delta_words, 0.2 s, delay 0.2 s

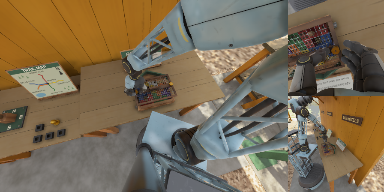R -60 611 318, -5 100 1, -100 -5 8, 40, tips 0 -33 176, 30 30 178, 0 30 178, -30 30 178. Base. Camera 759, 0 91 41, 100 0 0

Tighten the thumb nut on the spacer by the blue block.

R near 1 ccw 38 close 5t500504499i500498500m500498500r500498500 B500500500
